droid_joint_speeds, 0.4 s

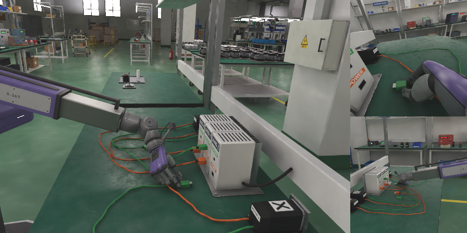R joints -13 76 194 -58 -57 144, 838 40 13, 71 0 -71, 0 -100 0, 0, tips 16 38 123, 15 69 123, 6 36 86, -9 32 79, -18 32 70. Torso joints 611. Base. Camera 996 -693 499, -23 92 -32, 97 25 4

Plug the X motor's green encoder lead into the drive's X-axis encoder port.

[0.00, 0.00, 0.000, 0.00, 0.00, 0.00, 1.00, 0.003, 0.021, -0.010, 0.005, -0.020, -0.005, 0.000, -0.008, -0.017, 0.000, -0.004, -0.015, 0.005, -0.004, -0.017, 0.000, 0.000, 0.000, 0.000]
